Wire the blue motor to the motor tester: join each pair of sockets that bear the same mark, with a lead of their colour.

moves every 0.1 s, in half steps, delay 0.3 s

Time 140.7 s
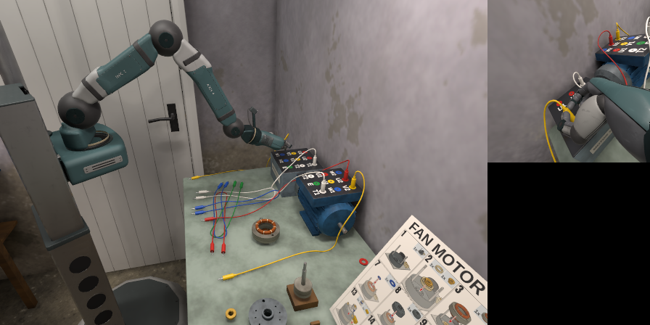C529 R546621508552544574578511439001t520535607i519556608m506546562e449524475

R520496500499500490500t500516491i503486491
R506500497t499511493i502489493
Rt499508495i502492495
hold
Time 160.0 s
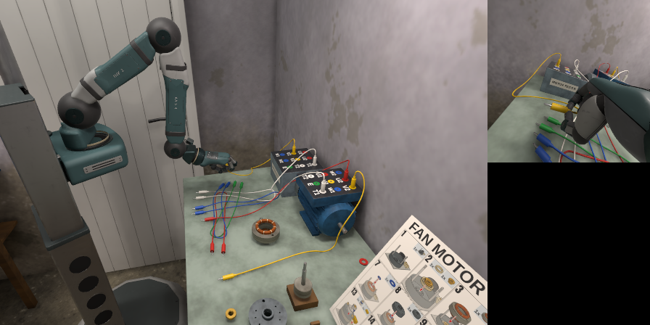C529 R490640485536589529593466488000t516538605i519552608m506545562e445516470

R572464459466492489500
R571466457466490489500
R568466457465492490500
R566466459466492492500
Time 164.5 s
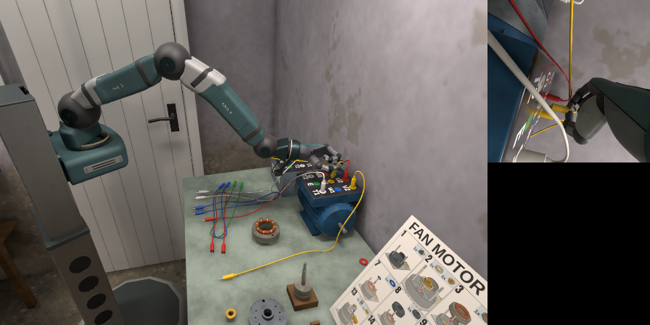C529 R574610434571534438570478568000t515539604i520552608m506545562e455532451

R497506497499500487500
R496510496500500486500
R494510497499500487500
R494510497499500490500
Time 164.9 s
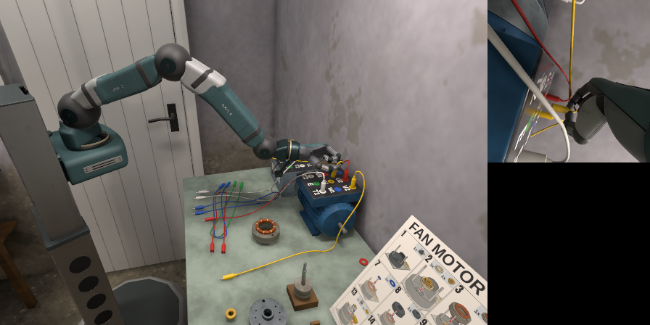C529 R574611434573530438569474568000t515539604i520552608m506545562e456534451

R496506499500500494500
hold
R500504500
R500504500500500500500
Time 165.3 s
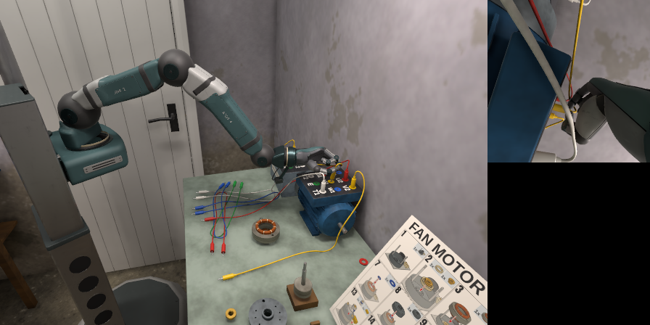C529 R573612434574525438567470568000t515539604i519552608m506545562e457537450

hold
Rt506518490i504482487
R497506500t507522486i505479483
R494506500i505478482
R494508500
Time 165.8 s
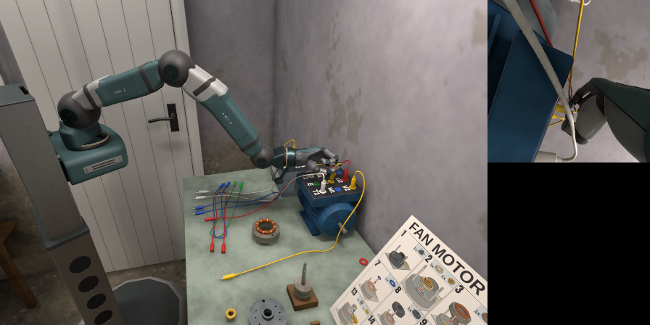C529 R573612434574524438567470568000t515539604i519552608m506545562e457537450

R494510500t506522485i505480483
R497514500t506522484i505479482
R500518500t506523484
Rt506523483i505479481
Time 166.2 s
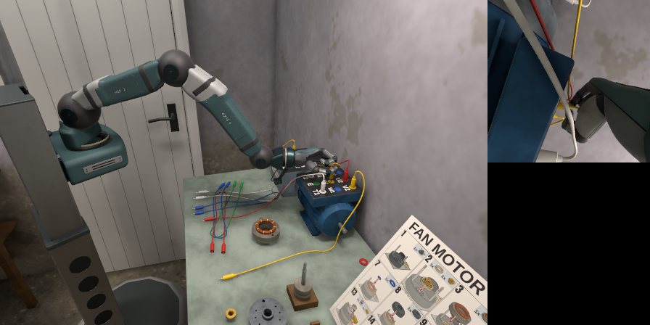C529 R572612434574525438567470568000t515541605i520549607m506545562e457537450

Rt507523483
R501500499500500500500t507523482i506478480
hold
R500504500
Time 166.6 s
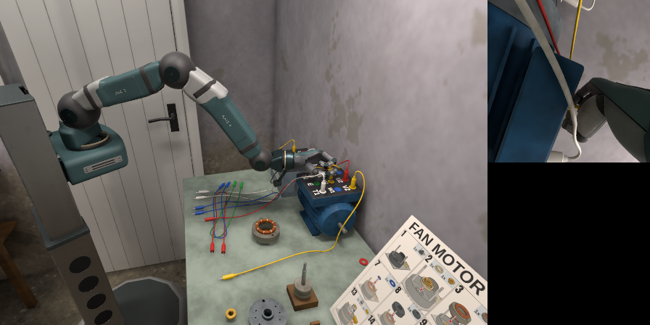C529 R572614434574525438567470568000t515542605i520549608m506545563e458538450

hold
hold
hold
hold
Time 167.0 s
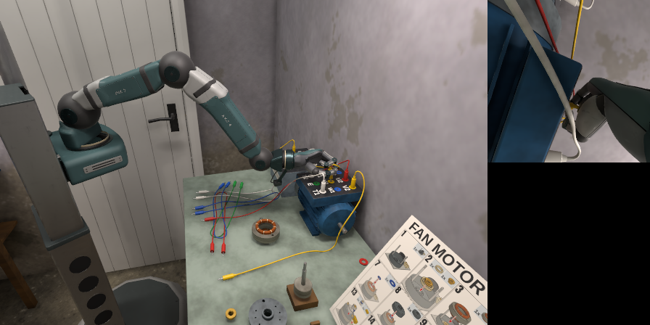C529 R572614434574524438567470568000t515542606i519549608m506545563e457538450

hold
hold
hold
hold
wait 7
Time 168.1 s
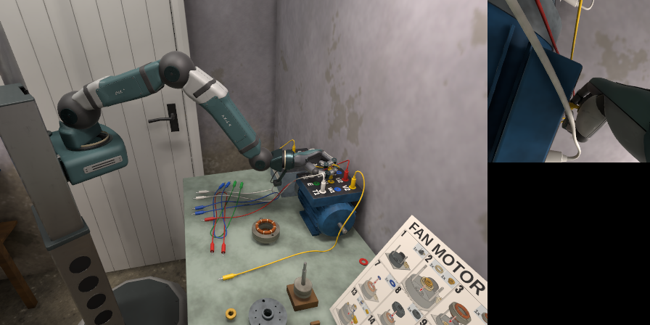C529 R572614434574524438567470568000t515542606i519549608m506545563e457538450

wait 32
R500500500
hold
hold
hold
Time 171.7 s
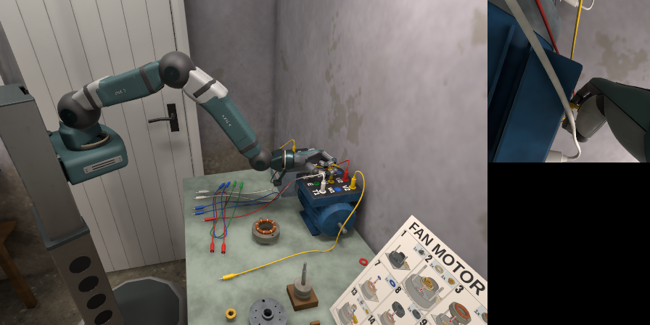C529 R572613434574525438567470568000t515542606i519549608m506545562e457538450

R500500500
hold
hold
hold
hold
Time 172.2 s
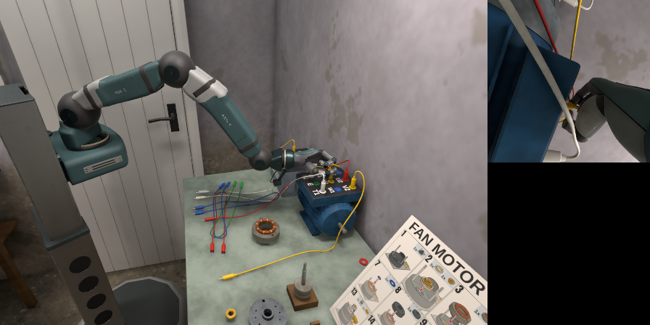C529 R572613434574525438567470568000t515542606i519549608m506545562e457537450

Rt506521484i505480482m500500501
R503506500t504511492i502492491m500498503
Rt503495500i499508498m500497507
Rt503487501i498515500m500499510
Ri497515501m500501510
R500502500i498512501
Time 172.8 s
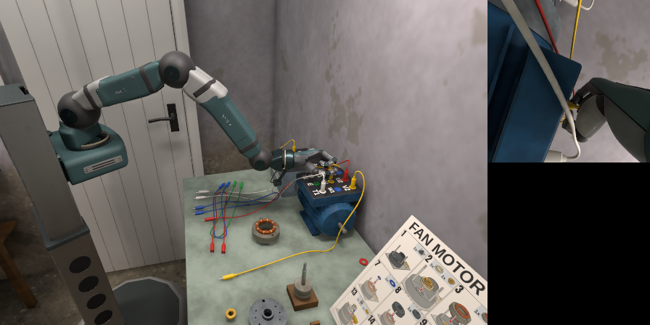C529 R572614434574525438567470568000t516541604i519554606m507543568e458538450

Rm499501504
Ri500502500
Ri500498500
Ri500497500
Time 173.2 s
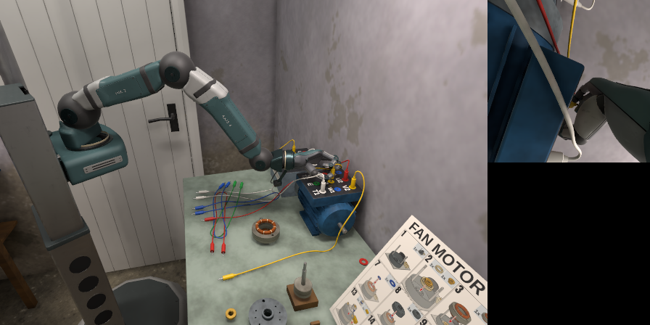C529 R572614434574525438567470568012t518529606i517568608m506544577e458538450

R499502501501500504500i500497500m500500499
R497502503501500513500
R497504503501500521500i500498500m500499498
R497506506504500527500
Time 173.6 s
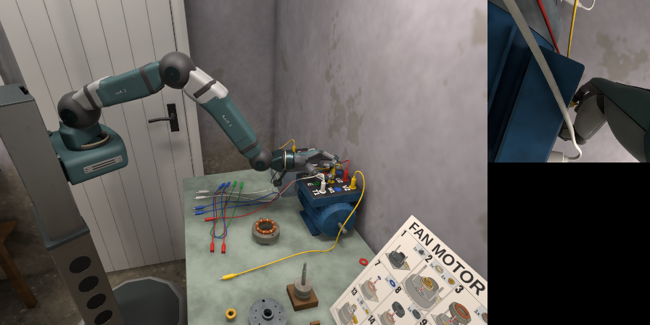C529 R572614434574526438567470568012t518529606i517566608m506544577e457538450

R496506507506500531500i500497499m500499498
R496508507504500533500
R496508504503500528500m500499498
R497508503503500523500
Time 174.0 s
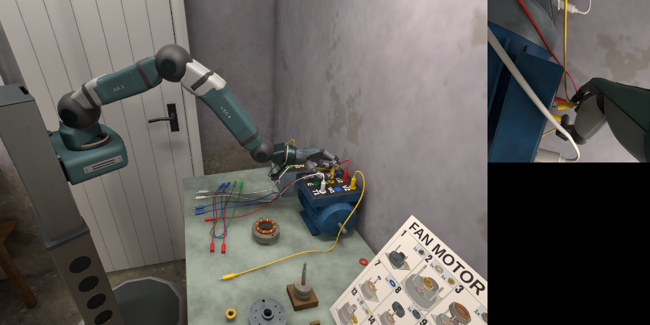C529 R571615435567543439572483567011t518529606i517566608m506544575e455532451

R499508501501500516500i501497499
R500508500500500508500
R499508499m500499501
Ri500497498
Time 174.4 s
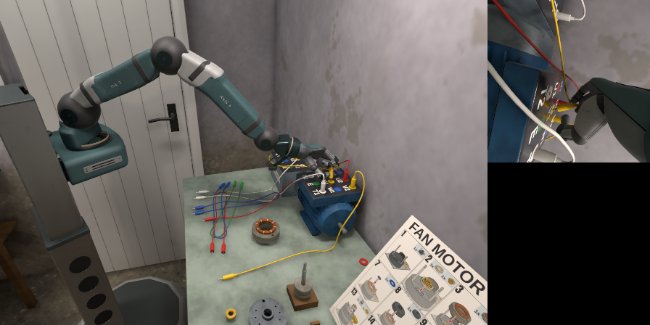C529 R570616436561552440573491567010t518529606i517565608m506543573e454528451

hold
Rm501500502
hold
Rm500501502
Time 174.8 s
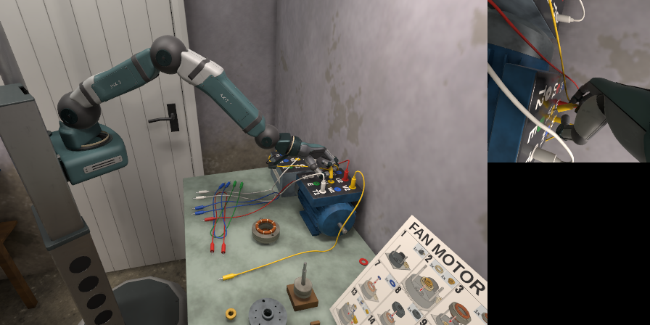C529 R570616436560553440573492567010t518529606i517565608m506543573e453528451

R499508499i501496498
R499508501m499501502
R499508501
R497508500m500501503
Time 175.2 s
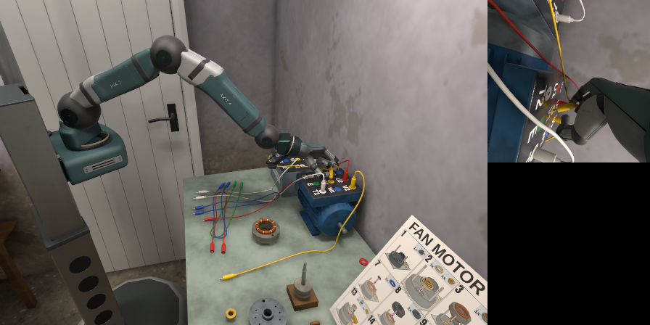C529 R570616436560553440573492567010t518529606i517566608m507543573e453528451

Ri501495497
R499508499
hold
Ri501494497
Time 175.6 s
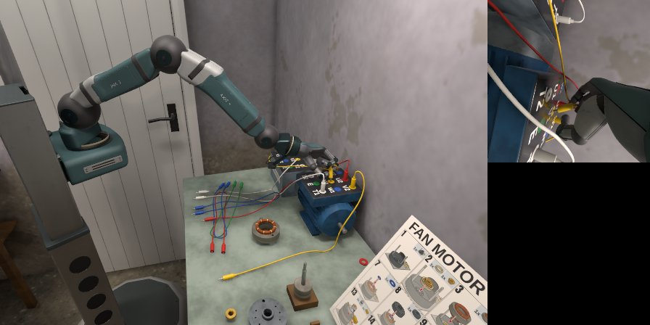C529 R570616437560553441573492568011t518529606i517566608m507543574e453528452

Rt499505500i500498499m499500501
Rt500505500i500499499
hold
hold
hold
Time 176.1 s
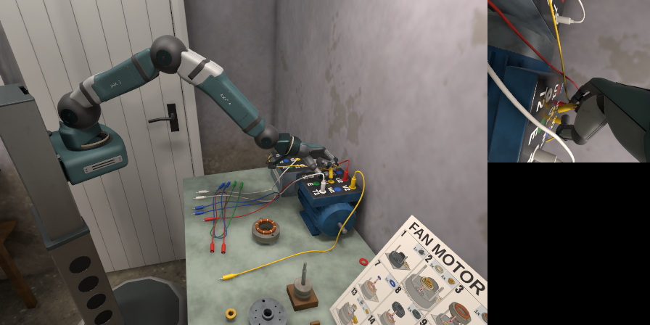C529 R570616437561553441573492568007t517533606i517566609m506544574e453528452

Rt500498500
Rt500499499i501496498m500500499
Rt500503497i501492496m500500497
Rt501508495i502488494
Rt501509496i502488494m500500497
Ri502490495m500500497
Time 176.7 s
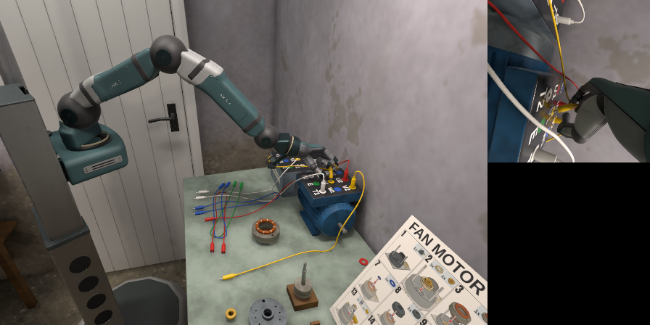C529 R570616437560553441573492568006t518534605i517565608m506544572e453528452

Rm501500497
Ri502490496m501500497
Rt501506498m500500497
Ri502490496
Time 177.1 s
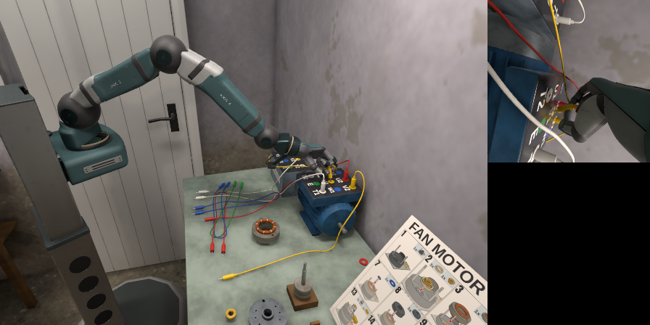C529 R569616437560553441573492568000t518538603i518562607m506544567e453528452

Rt500508498m500501498
hold
hold
hold
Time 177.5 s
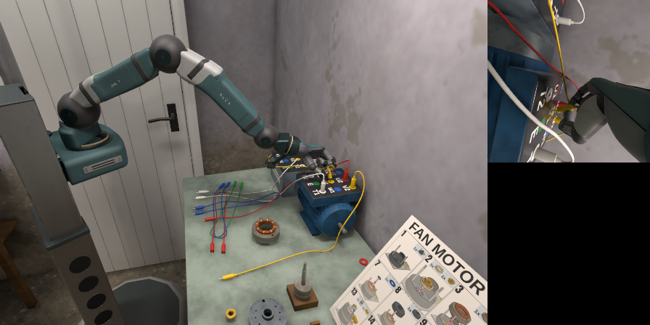C529 R569616437560553441573492568000t519537604i519560606m506544564e453528452

Rt502509495i501491496
hold
hold
hold
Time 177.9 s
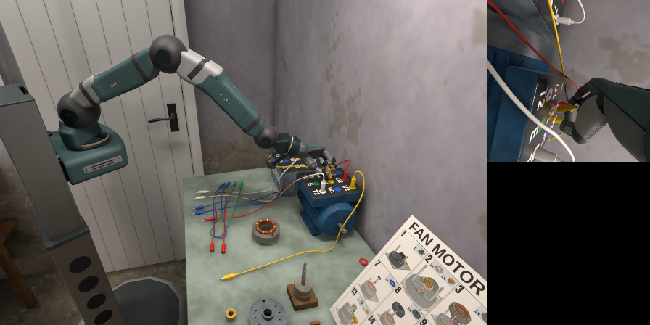C529 R569616437560553440573492568000t516538605i519559606m507545562e453528452

R503506497
R506504494
R508504491
R506502489
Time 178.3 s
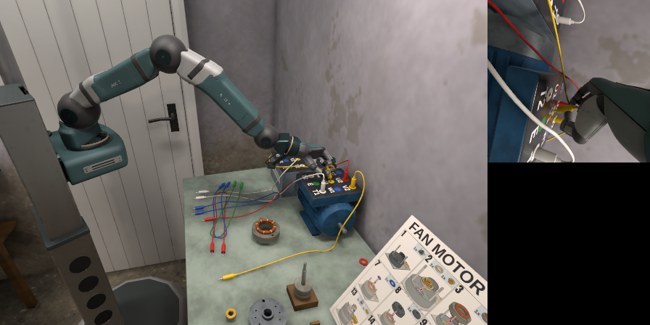C529 R569616437560553440573492568000t517538605i519558606m507545562e453528452

R506502486500502500500
R507504487
R506504489t501507498i501492497
R504504493t501506498i501492497
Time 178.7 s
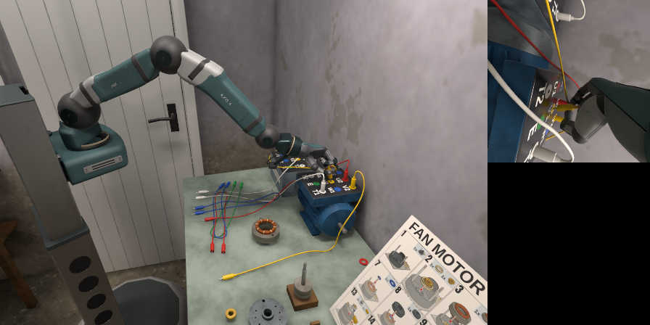C529 R570616435560553440574493567000t517540603i519557606m507545562e453528451

R503506494t501506498i501492497
R500506497500500500500t502506497i502492496
Rt502507497i502492496
hold
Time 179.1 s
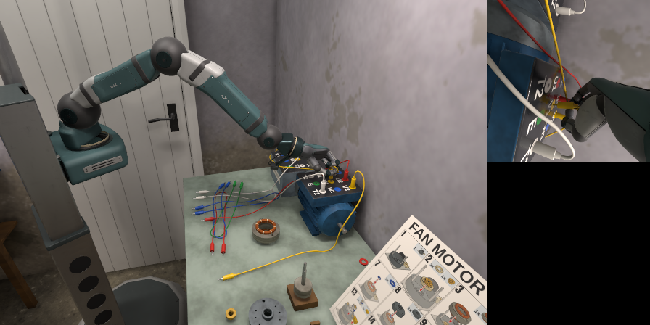C529 R571616433559553439574493566000t517543603i519554606m507545562e454529450

R500506500t501507497i500491496
Rt501507496
R500506497t502508496
R501506496i502491495
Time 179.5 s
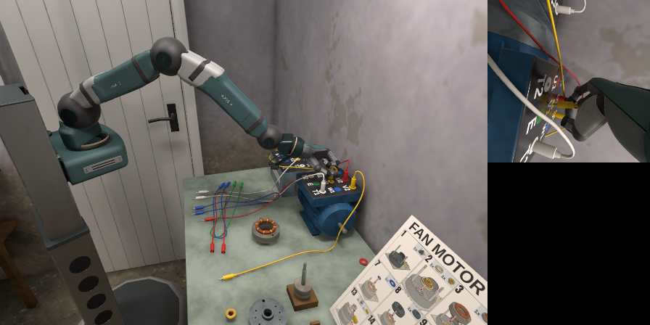C529 R571616433559553440575492566000t517543604i519554607m507545562e454529450

R503506492
R503506492500500500500t502509495
R503508492
R503510492500500500500
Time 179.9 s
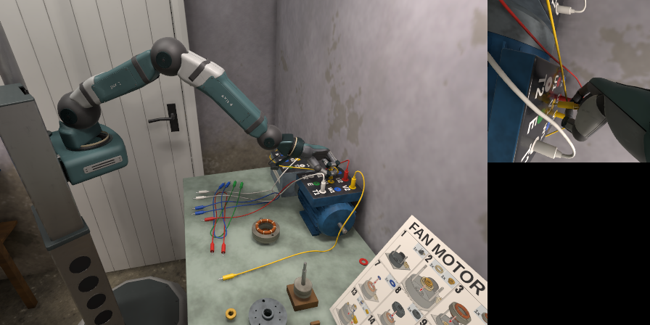C529 R571616432559553439575493566000t517543605i519553607m507545562e454529450

R503512494
R501512496
Ri502491495
hold
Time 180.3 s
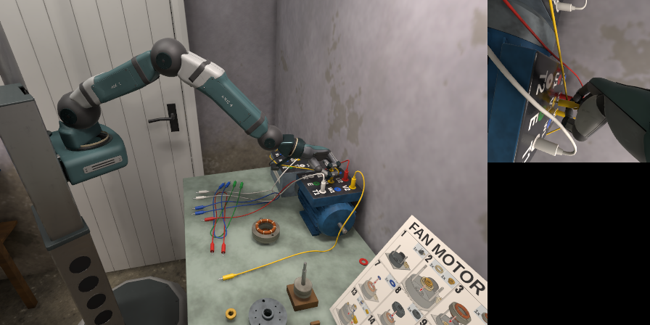C529 R572616432559554439575492566000t517543605i519553607m507545562e454530450

R500500500500500500500
hold
hold
hold
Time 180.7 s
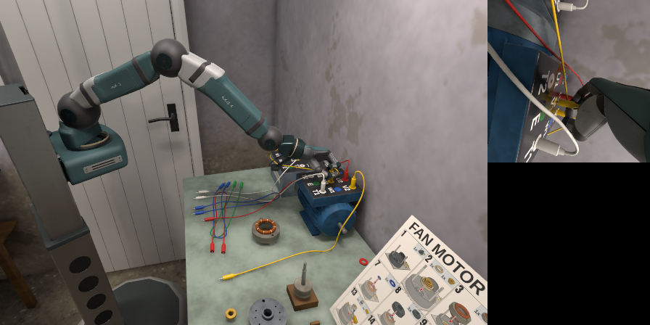C529 R571616432558554439575493565000t517543605i519553607m507545562e454530450

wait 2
Rt502506496i502493495m500500502
Rt501497500i500502499m500499506
Rt500489502i498509500m500498508
Rt500486502i497511501m500500506
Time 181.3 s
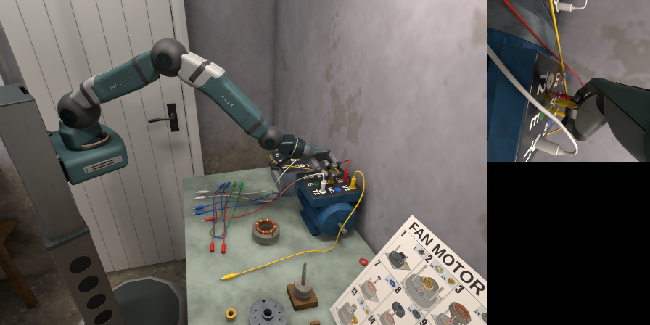C529 R572616432558554439575492565000t517543605i520553607m507545563e454529450

Ri498510500m499500505
Ri498507500m499500505
R503504500m499501505
Rm500501506
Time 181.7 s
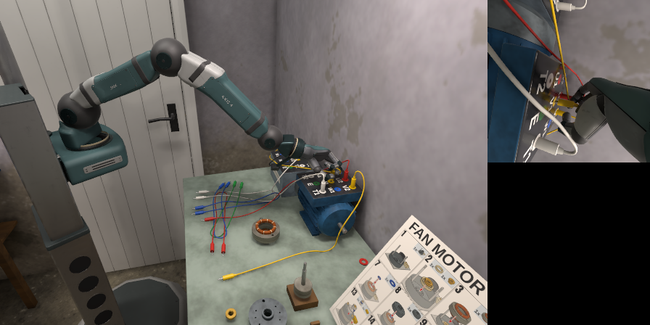C529 R571616432558554439575492565009t518530606i518565607m506543571e454529450

Ri499500500m500502506
Ri499499500
Ri500498500
hold
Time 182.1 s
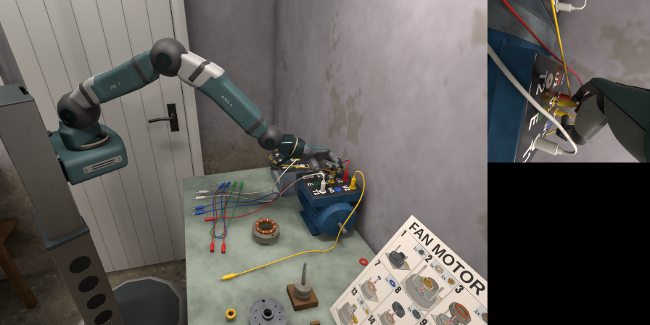C529 R571616432558554439575492565011t518529607i517568608m506543575e454529450

R501506501496498499500i500497500
R497506508492496494500m500502503
R497508511491496492500
R497510511491496492500i500498500m500503502
R500510506493496496500
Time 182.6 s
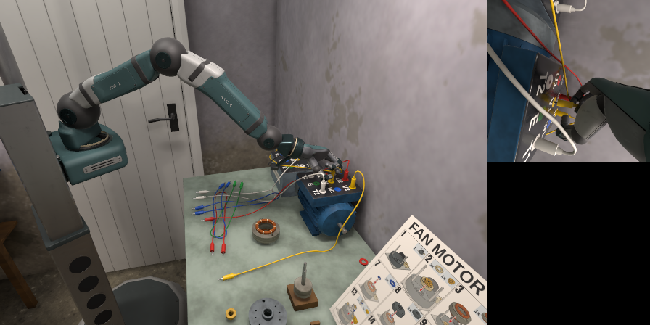C529 R571616433561550439574492567010t518529607i517565608m506543576e454529450

Rm500501500
R500498497499500499500i500500499m500500499
Ri500501500
Rm500499498
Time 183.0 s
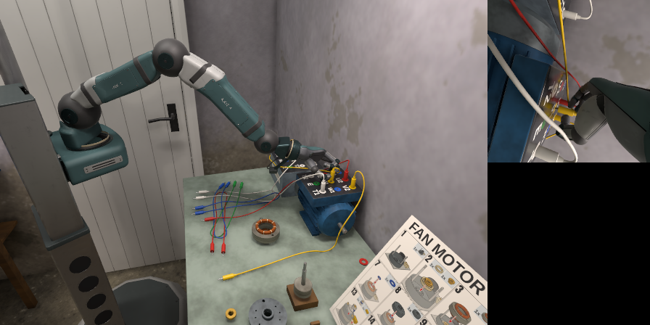C529 R571617435564547439572492569010t518529607i518564608m506545577e454530451

hold
hold
R501500499m500499499
R503500497
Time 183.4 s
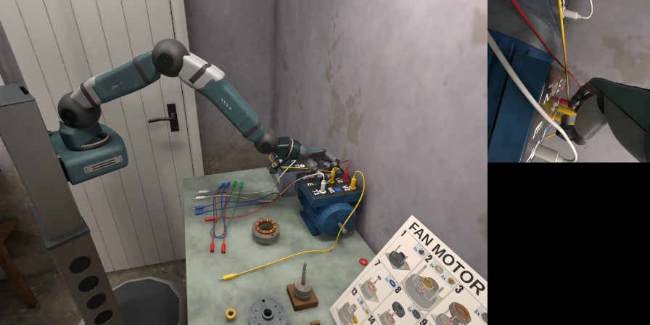C529 R571617435564546438572492569010t518529607i518565608m506544575e454530451

R503500497
hold
hold
Rt500503500i500498500
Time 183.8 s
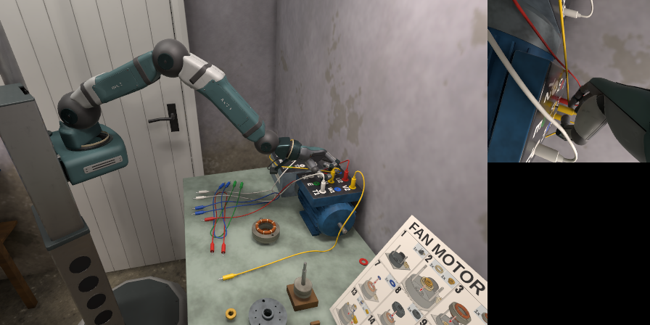C529 R571617434564546438572492569010t518529607i518565608m506544574e454530451

Rt500505500i501495500
hold
Ri501495500
Rt500502500i500495500
Ri499500500
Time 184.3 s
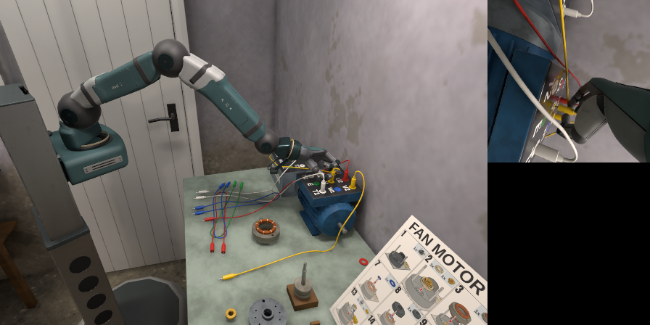C529 R571617434564546438572492569004t518533607i519560608m506543574e454530451

Rt501504497i501494497m500500499
Rt502513492i503486492m500500497
Rt502520487i504480486
Rt502521487i504480486m500500497
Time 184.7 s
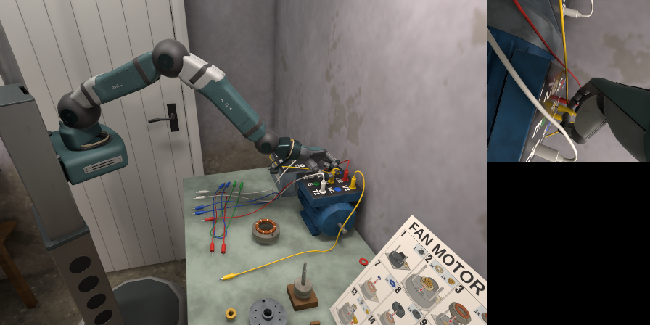C529 R571617434564546438572492569002t518534607i518558608m506543574e454530451

Ri504481487m500500497
Rm500500497
R500498500i504480487m500500497
Rm500500497
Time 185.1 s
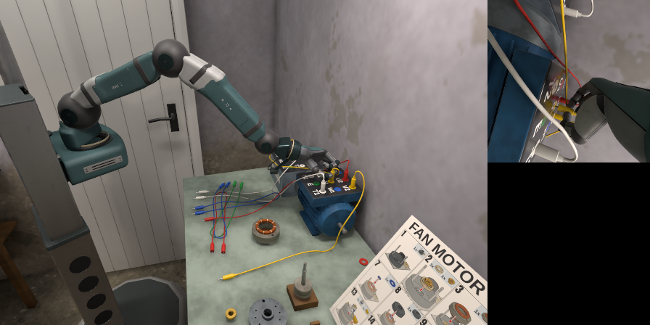C529 R571617434564546438572492569000t518536606i519556607m506544569e454530451

hold
Rt503521486m500500497
hold
hold
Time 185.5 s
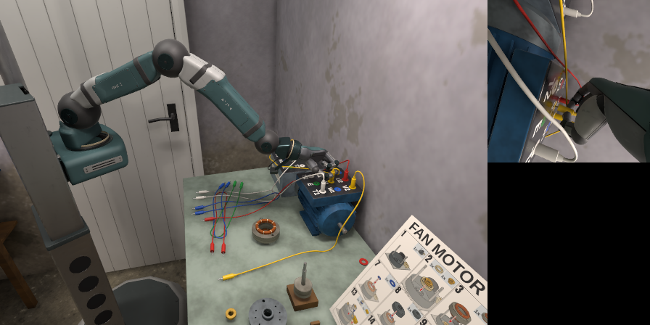C529 R571617434564546438572492569000t518536606i519556607m507544566e454530451

R499502499t503522485i505479485m500501498
R496508499t503523484i505478484
R496514499m500501499
R499520499t503523484
